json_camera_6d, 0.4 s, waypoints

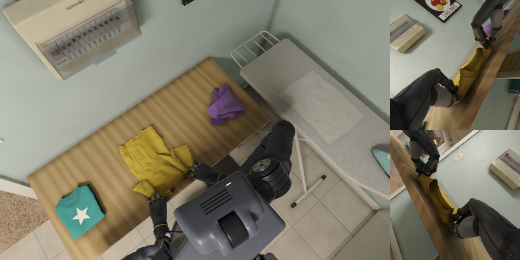R -11 200 1256, -50 -10 86, -78 -37 -50, 0, tips 15 41 124, 21 53 126, 2 49 126, -13 47 122, -28 49 109. L -167 312 1209, -30 -24 92, -2 97 25, 0, tips 13 -40 125, 22 -50 125, 5 -52 126, -13 -47 121, -28 -49 109. Base. Camera 1266, 0 -38 -92
{"right": {"position": [-0.011, 0.200, 1.256], "rotation": [-0.370, 0.922, -0.111, -0.783, -0.374, -0.497], "gripper": 0.000, "thumb": [0.015, 0.041, 0.124], "index": [0.021, 0.053, 0.126], "middle": [0.002, 0.049, 0.126], "ring": [-0.013, 0.047, 0.122], "little": [-0.028, 0.049, 0.109]}, "left": {"position": [-0.167, 0.312, 1.209], "rotation": [0.955, -0.056, 0.292, -0.018, 0.969, 0.245], "gripper": 0.000, "thumb": [0.013, -0.040, 0.125], "index": [0.022, -0.050, 0.125], "middle": [0.005, -0.052, 0.126], "ring": [-0.013, -0.047, 0.121], "little": [-0.028, -0.049, 0.109]}, "base": [0.000, 0.000, 0.000]}

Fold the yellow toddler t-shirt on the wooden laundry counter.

{"right": {"position": [-0.008, 0.201, 1.249], "rotation": [-0.370, 0.922, -0.111, -0.783, -0.374, -0.497], "gripper": 0.034, "thumb": [0.015, 0.018, 0.124], "index": [0.021, 0.073, 0.125], "middle": [0.003, 0.072, 0.126], "ring": [-0.014, 0.072, 0.122], "little": [-0.028, 0.075, 0.110]}, "left": {"position": [-0.164, 0.314, 1.202], "rotation": [0.955, -0.056, 0.292, -0.018, 0.969, 0.245], "gripper": 0.036, "thumb": [0.015, -0.018, 0.125], "index": [0.021, -0.074, 0.126], "middle": [0.004, -0.075, 0.125], "ring": [-0.014, -0.072, 0.122], "little": [-0.029, -0.074, 0.110]}, "base": [0.000, 0.000, 0.000]}
